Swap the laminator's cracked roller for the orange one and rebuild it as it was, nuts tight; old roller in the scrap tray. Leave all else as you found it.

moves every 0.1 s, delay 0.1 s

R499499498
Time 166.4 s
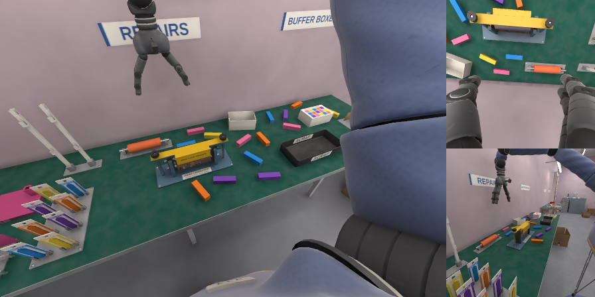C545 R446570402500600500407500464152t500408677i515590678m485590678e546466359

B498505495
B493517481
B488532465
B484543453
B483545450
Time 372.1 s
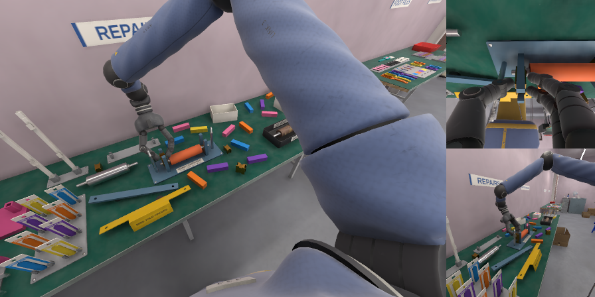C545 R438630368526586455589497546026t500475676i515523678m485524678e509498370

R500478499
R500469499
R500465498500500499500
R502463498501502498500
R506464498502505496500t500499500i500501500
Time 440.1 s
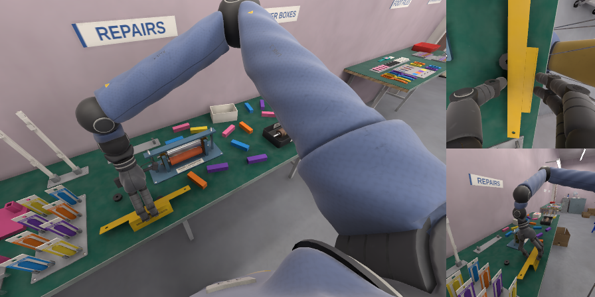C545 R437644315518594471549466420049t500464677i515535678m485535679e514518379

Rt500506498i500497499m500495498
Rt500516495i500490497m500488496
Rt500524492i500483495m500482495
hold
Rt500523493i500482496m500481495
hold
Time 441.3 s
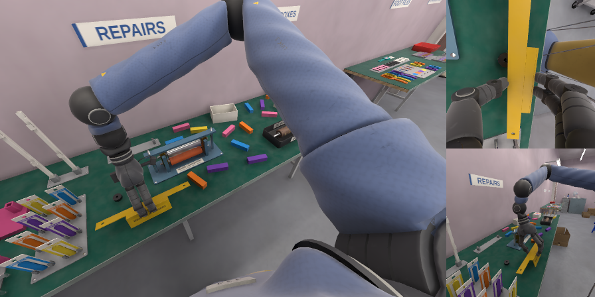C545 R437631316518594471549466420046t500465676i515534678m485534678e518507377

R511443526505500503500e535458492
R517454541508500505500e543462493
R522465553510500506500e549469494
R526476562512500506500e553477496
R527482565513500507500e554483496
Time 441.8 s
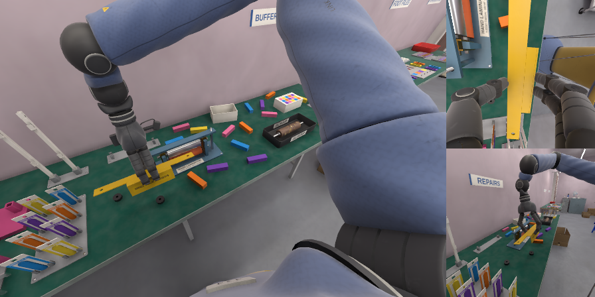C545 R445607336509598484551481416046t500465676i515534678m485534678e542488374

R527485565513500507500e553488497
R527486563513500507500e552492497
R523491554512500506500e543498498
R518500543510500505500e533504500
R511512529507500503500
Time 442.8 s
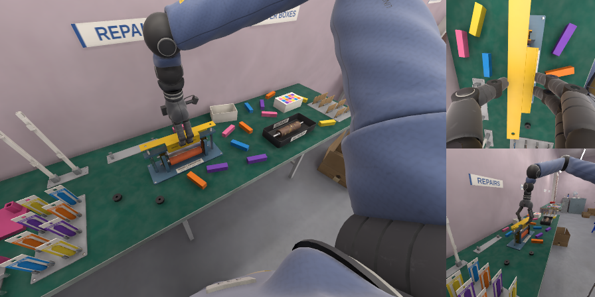C545 R461613376494599510552511415046t500465676i515534678m485534678e568492375

hold
hold
hold
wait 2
R499500498
R499502498500500499500
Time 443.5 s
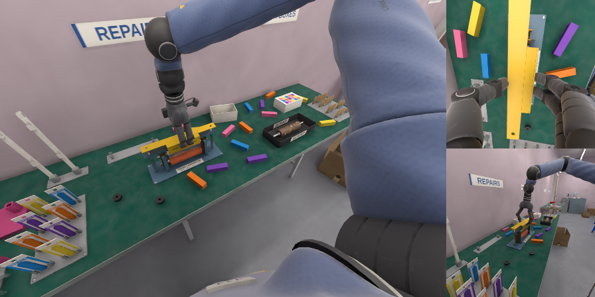C545 R461613376494599510552512415046t500465676i515534678m485534678e568492376

R499503498
R499502498500500499500
R500501499
R500501499
R500501499
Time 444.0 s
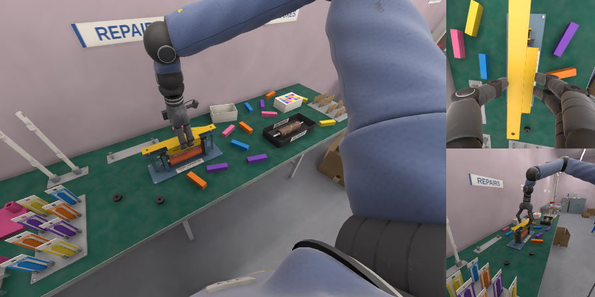C545 R461615376495599510552511415046t500465676i515534678m485534678e567493376

R499502498
R499502498e499501500
R499503499
R499503499
R500504499
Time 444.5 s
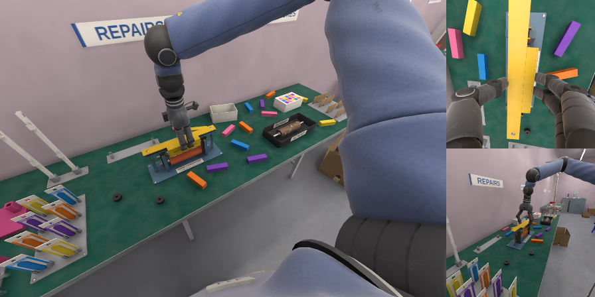C545 R461617376495599510552511415046t500465676i515534678m485534678e566494376

R500504499
R500503498
R499502498
R499502498
hold
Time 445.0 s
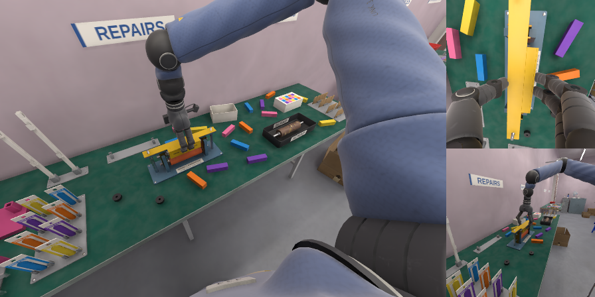C545 R461619376495599510552511415046t500465676i515534678m485534678e565495377

R500498499
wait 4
Ri500481495
Rt500515496i500488497m500487497
Rt500504499i500497499m500497499
Rt500499500i500501500m500501500
Rt500498500i500502500m500502500
Rt500497500i500503500m500503500
Rt500495500i500505500m500506500
Rt500494500i500506500m500506500
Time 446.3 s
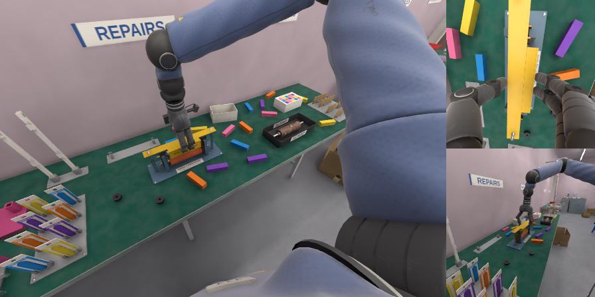C545 R461619376495599510552511415053t500462676i515537678m485537678e566495377

Ri500504500m500504500
hold
hold
Rt500500501
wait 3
R499488498
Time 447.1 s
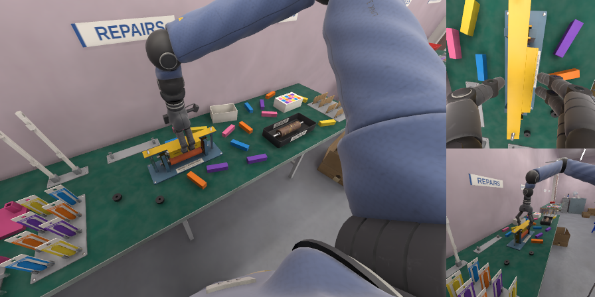C545 R461619376495599510552511415062t500457677i515542678m485542678e566495377

R499476498
R496465497500498499500
R492461494500495499500
R483466487500490499500e488480490
R475477480500485498500t500505500i500496500m500496500e476482491
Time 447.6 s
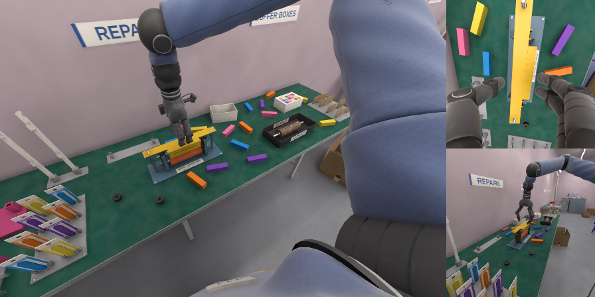C545 R459605374495599509556510418062t500457677i515542678m485542678e565486373

R464492471499478497500t500512500i500488500m500488500e461489495
R455504465499473497500t500512500m500488500e449496498
R448512459499468497500t500504499i500497500m500497500e440500497
R445515456499465497500t500511497i500492498m500492498e434503494
R443516454498465497500t500504499i500498500m500498500e433504491
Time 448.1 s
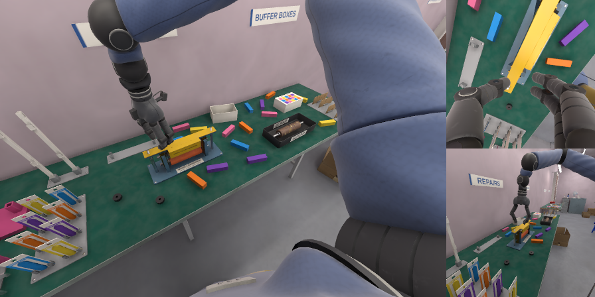C545 R437605357497600506588505452042t500468676i515532678m485532678e536482369

R443517454498465498500t500510498i500492499m500492499e433506488
R444521455498465499500t500496501i500501501m500501501e434510486
R447525457498466499500i500501501
R457532465498472500500
R467538473499479500500t500498501
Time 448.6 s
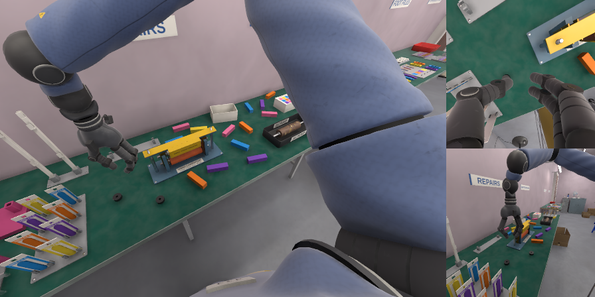C545 R409616335500600501599500513035t500471676i515528678m485528678e502487361

R479542483499487501500
R487542489499493501500e476528502
R495535495500497501500
R498525497500498501500
R500512499
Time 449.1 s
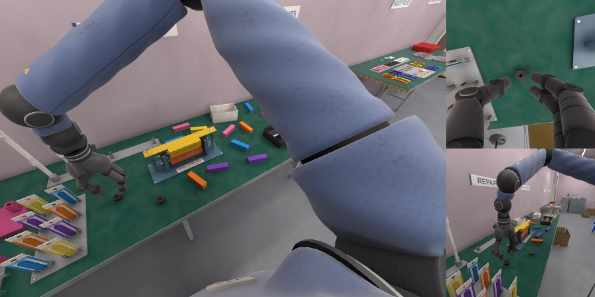C545 R401637328501600500595499531037t500469677i515529678m485529678e490498361

hold
hold
hold
hold
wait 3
R499507499
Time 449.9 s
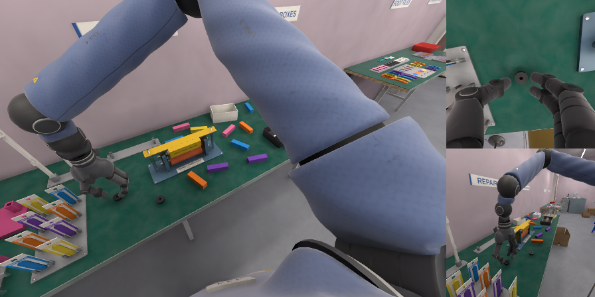C545 R401639328500600500595500531037t500470677i515529678m485529678e490499362

R499514500
R499518500
R500515499
R501509498
hold
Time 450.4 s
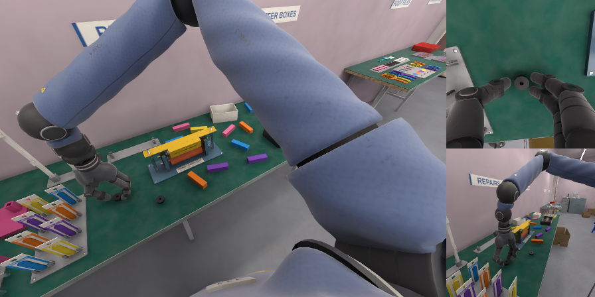C545 R400646328500600500595500531037t500470677i515529678m485529678e488505363

R500499499
Rt500504500i500496500m500496500
Rt500512500i500489500m500488500
Rt500505499i500496499m500496499
Rt500502500i500497500m500498500
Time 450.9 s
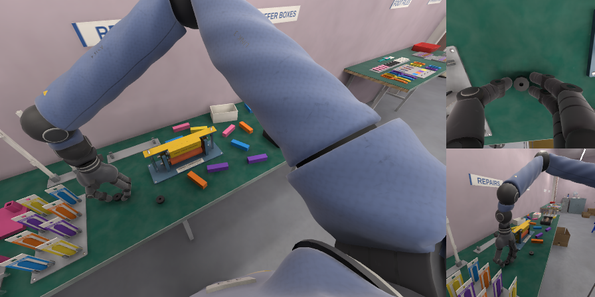C545 R400646328500600500595500531025t500476677i515523678m485523678e488505363

Rt500505498i500496499m500496499
Rt500514496i500490497m500489497
Rt500521492i500484495m500484495
Rt500521491i500483494m500483494
Rm500482494
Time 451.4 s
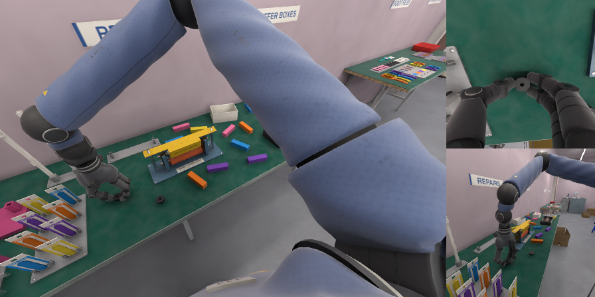C545 R400646328500600500595500531021t500478676i515521678m485522678e488505363

hold
Rt500519492
hold
hold
R500489499
R501477500500499500500
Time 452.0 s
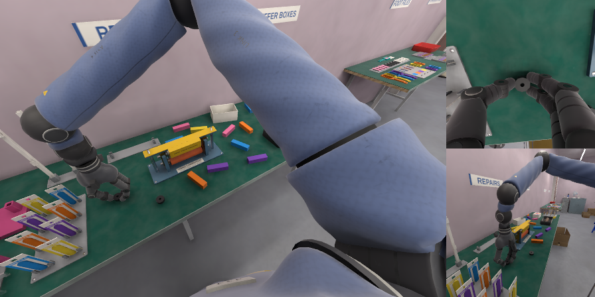C545 R401645328500600500595500531020t500479676i515521678m485522678e488504363

R506463505500494500500
R512456511500487500500e522465495
R522452521501475500500
R532453529501465500500
R538454535500460499500
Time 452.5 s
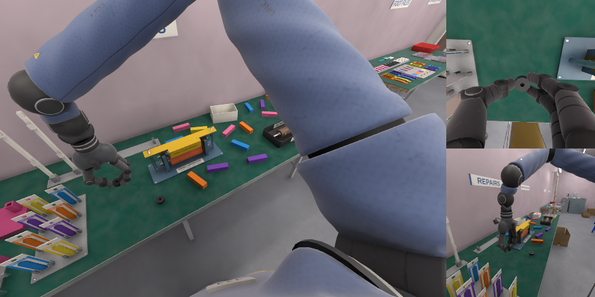C545 R409623337499600501579500561020t500479676i515521678m485522678e504485361

R539456536500459499500
R537457535500460499500
R536460534500461499500e544465488
R530468529500466499500e535472488
R524480523500473499500e525481491
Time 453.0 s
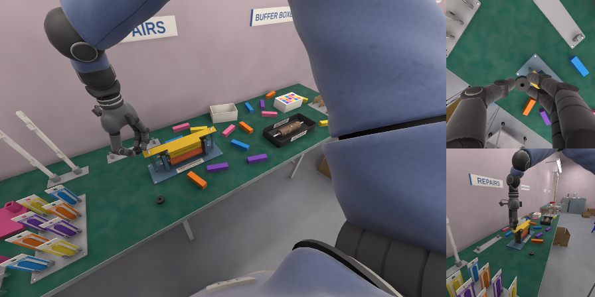C545 R428603355499600500521500598020t500479676i515521678m485522678e528465356

R516497515500481499500
R511510510501487499500
R506518505501493500500
R502518501500497500500
R500511499
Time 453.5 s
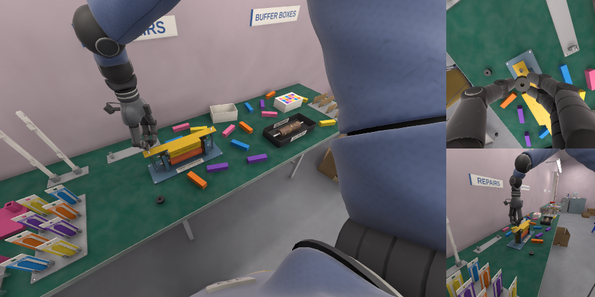C545 R434607360500600500499500600020t500479676i515521678m485522678e531466356

R500503498
R500499498
hold
hold
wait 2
R494499498
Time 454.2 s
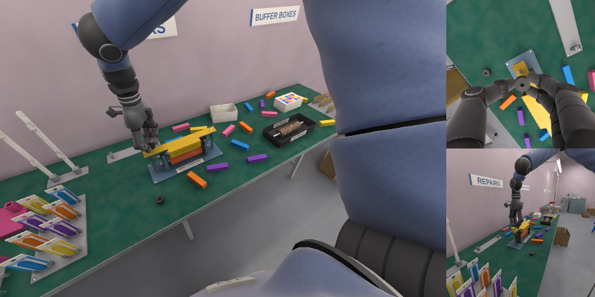C545 R434608360500600500499500600020t500479676i515521678m485522678e530466357

R489500497
R488502497
R491503498
R495501498
hold
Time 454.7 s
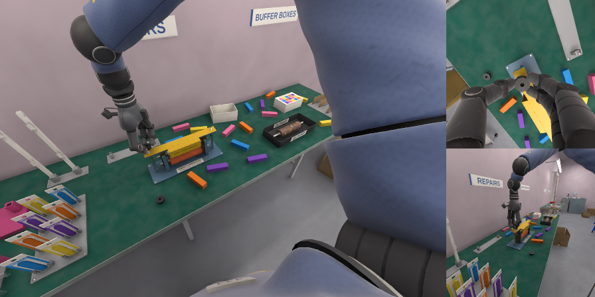C545 R430610359500600500499500600020t500479676i515521678m485522678e526468357

hold
R499499499
hold
hold
hold
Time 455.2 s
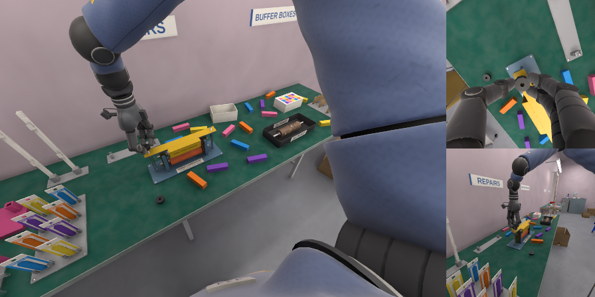C545 R430610359500600500499500600020t500479676i515521678m485522678e526468357

R500500499
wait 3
R499499499
R499501499
R499503499
R500503499
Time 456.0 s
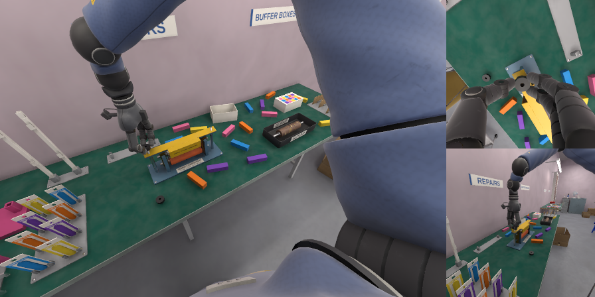C545 R430611359500600500499500600020t500479676i515521678m485522678e526469358

R500503498
R500499499t500519493m500482493
hold
hold
R499499498
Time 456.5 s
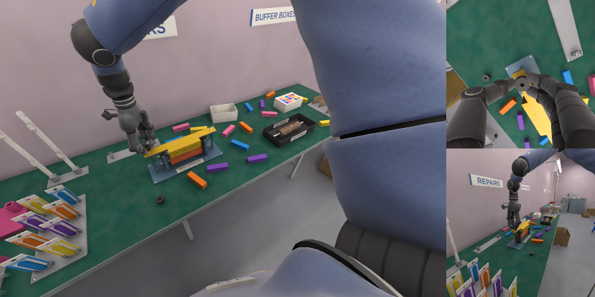C545 R430611360500600500499500600020t500478676i515520678m485522678e526469358

hold
hold
hold
R500501499
R500502499
R499502499
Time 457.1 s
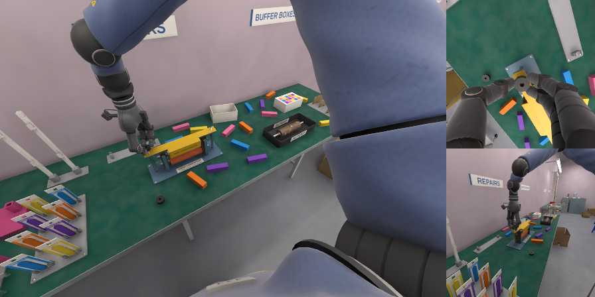C545 R430611359500600500499500600020t500478676i515520678m485522678e526469358

R499501498
R499501498
R499502498
R499502499
R499502499
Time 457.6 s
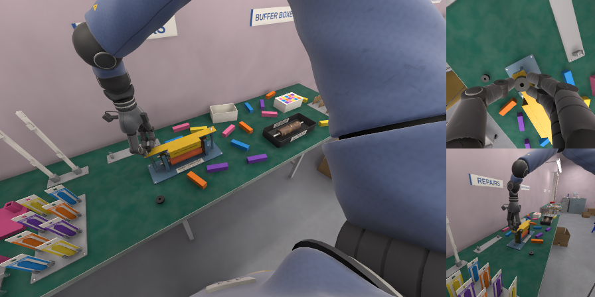C545 R430613359500600500499500600020t500478676i515520678m485522678e525470358

hold
R499500499
R499501499
hold
hold
R499501498
R499501499
R499500499
hold
R500499498
R498498498
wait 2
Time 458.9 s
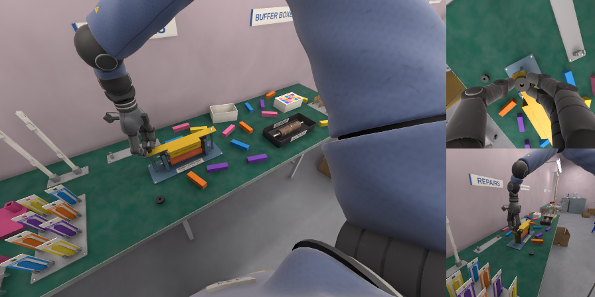C545 R430613359500600500499500600020t500478676i515520677m485521677e525470358

R499497499
R499498499
R499500499
R499501499
R499502499
R499503499
hold
R499501500
R499500500
R500501499
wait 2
R500502499
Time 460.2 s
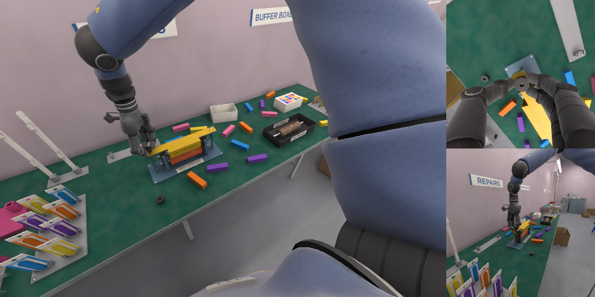C545 R430613360500600500499500600020t500478676i515519677m485521677e525470359

R500501499
R501500500
R502500499
R502499499
R501498499
R500499499
R500500499
R500501499
R500502499
R500503499
R501502498
R501501497
R500500499
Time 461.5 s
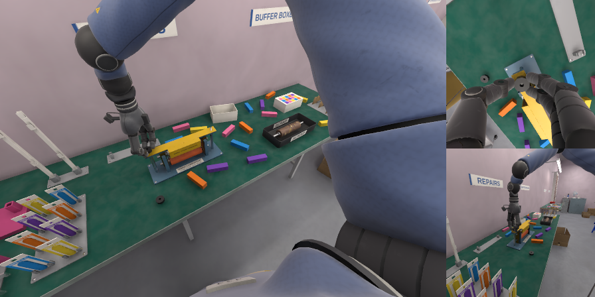C545 R430613360500600500499500600020t500478676i515520677m485521677e525470359

R500501499
hold
R500502499
hold
R500502498t500521491i500486495m500484494
R499501497
hold
R498500497
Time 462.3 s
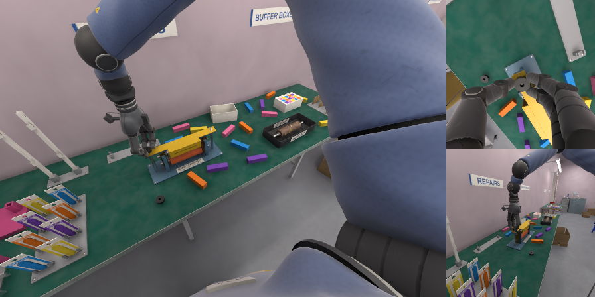C545 R430613359500600500499500600020t500479676i515520677m485522677e525470359

R498499498
R497499498
hold
R497498499
R499499499
R499500499
R499501499
R499502499
R499503499
R498502499
R497501501
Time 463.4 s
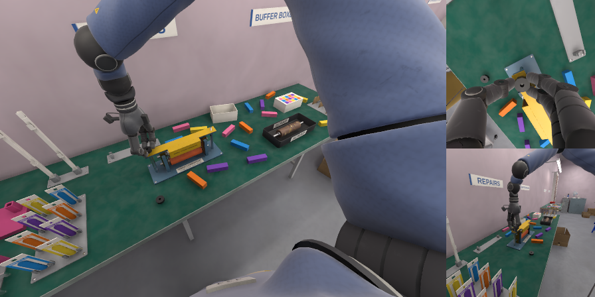C545 R430614360500600500499500600020t500479676i515520677m485522677e525471359

R499500500
R500501499
hold
R500502499
hold
R500501499
R500500501
R500500502
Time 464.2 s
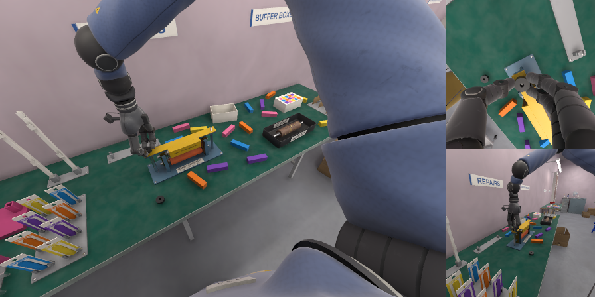C545 R430613360500600500499500600020t500478676i515520677m485522677e525471359

R499499502
R501498501
R501499499
R501501499
R501502499
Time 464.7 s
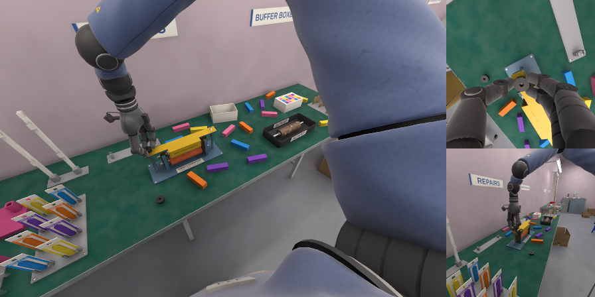C545 R430613360500600499499501600020t500478676i515519677m485521677e526471359

R501502499
R501503499
R501502499
R502501500
R501501500
R500502499
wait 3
R502501499
R503500499
R503500500
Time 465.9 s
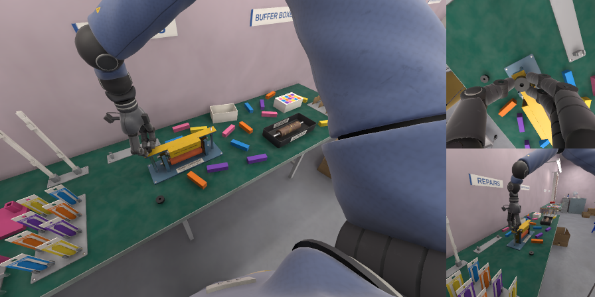C545 R430613360500600500499500600020t500478676i515520677m485521677e526471359

R503499499
R501499498m500485495
R500501498
hold
R500502498
R500503498
R501502498
R502501497
hold
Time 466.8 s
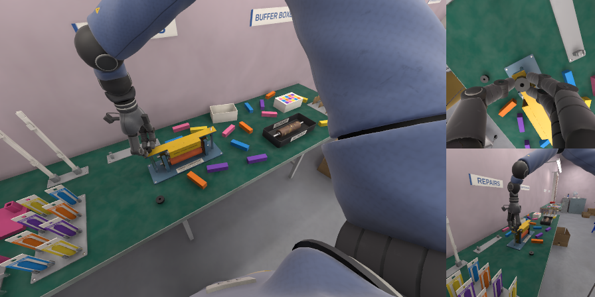C545 R430614359500600500499500600020t500479676i515520678m485522677e526471359

R502500496
R501499497
R500500498
R499501499
R500502499
hold
R500502499
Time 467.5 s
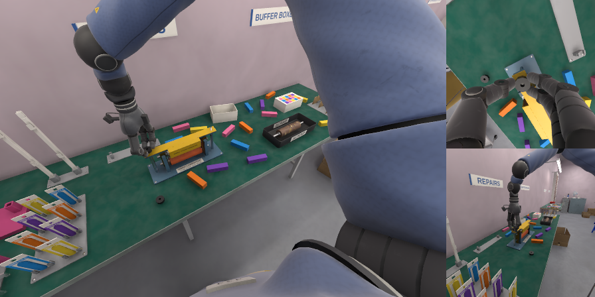C545 R430614359500600500499500600020t500479676i515521678m485522678e525471359

R500501497
R499500497
R499501497
R499500496t500519492i500484494m500482494
R499499498
R499500499
R499501499
R499502498
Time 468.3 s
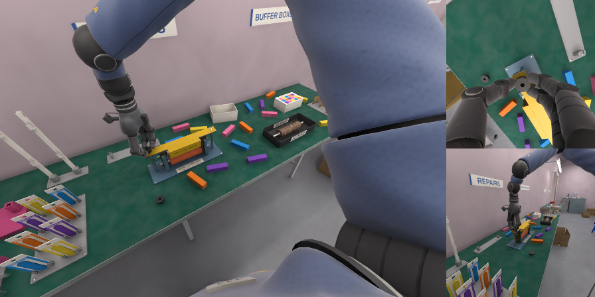C545 R430613359500600500499500600020t500479676i515521677m485523678e525471359

R499502499
R499502498
R498501498
R496500498
hold
R496499498
R497499499
R499500499
R499501499
R499502499
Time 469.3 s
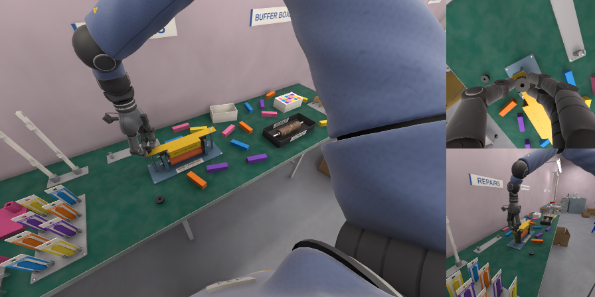C545 R430614359500600500499500600020t500479676i515520677m485522678e525471359

R499502499
hold
R498501500
R498500500
R500501499
hold
R500502499
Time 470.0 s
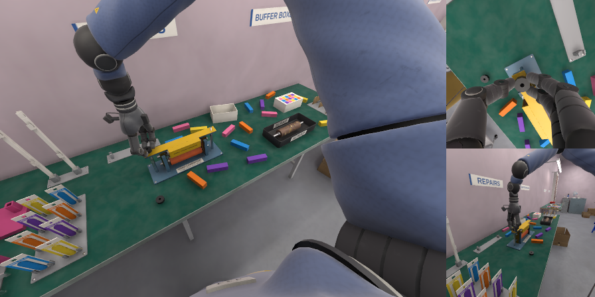C545 R430614359500600500499500600020t500479676i515520677m485522677e525471359

hold
R499502499
R498501501
hold
R497500502
R498499502i500487496
R500500500
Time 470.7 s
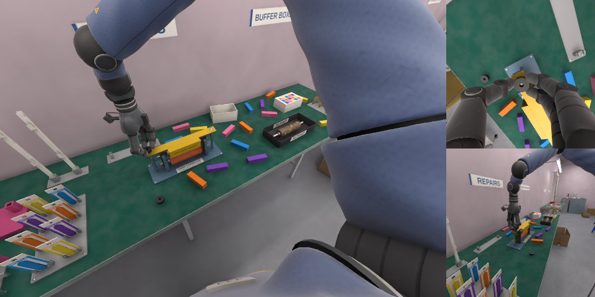C545 R429613360500600499499501600020t500477676i515518677m485521677e525471360

R501501499
hold
R500502499
hold
R500501500
R500500502
hold
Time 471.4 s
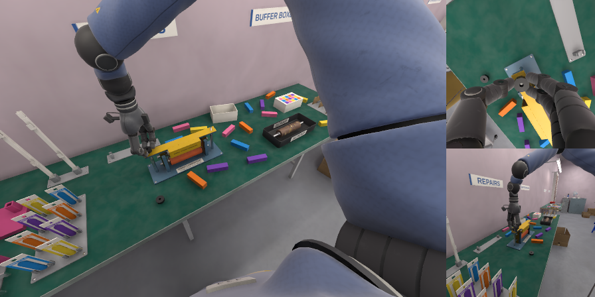C545 R430613360500600499499501600020t500477676i515519677m485521677e526471360

R500499503
R501499500m500485495
R501501499
hold
R501502498
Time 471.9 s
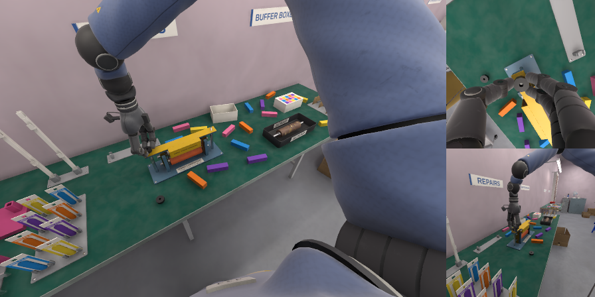C545 R430613360500600499499501600020t500477676i515518677m485520677e526471360

hold
R501502499
R502501500
R501501500
R500501499
R500502499
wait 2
R501502500
R503501500
R503501501
